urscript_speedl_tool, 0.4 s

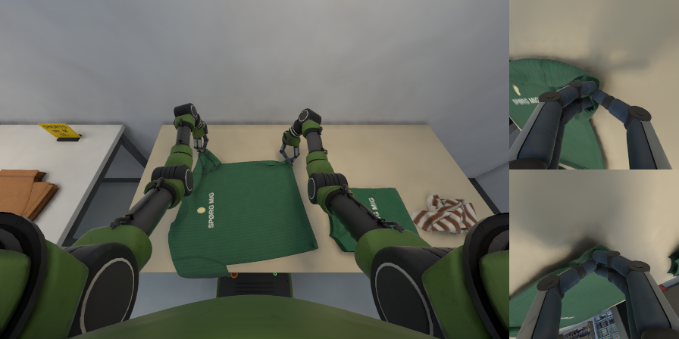R 177 754 539, 0 92 -40, 84 -21 -49, 0, tips 0 -5 141, 12 7 144, -12 7 144. L -273 746 596, 0 94 -34, 28 33 90, 0, tips 0 6 142, 12 -6 144, -12 -4 143. Base. Head 0 57. Camera 1606, 0 84 54, 100 0 0

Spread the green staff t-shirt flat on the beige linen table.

speedl(in_tool([0.002, -0.002, 0.001, 0.00, 0.00, 0.00]), a=5) # right
rq_move(255) # right
set_thumb([0.000, 0.000, 0.000]) # right
set_index([0.000, 0.000, 0.000]) # right
set_middle([0.000, 0.000, 0.000]) # right
speedl(in_tool([0.001, 0.002, 0.001, -0.01, 0.00, 0.00]), a=5) # left
rq_move(255) # left
set_thumb([0.000, 0.000, 0.000]) # left
set_index([0.000, 0.000, 0.000]) # left
set_middle([0.000, 0.000, 0.000]) # left
set_base([0.000, 0.000, 0.000])
set_head([0.00, 0.00])
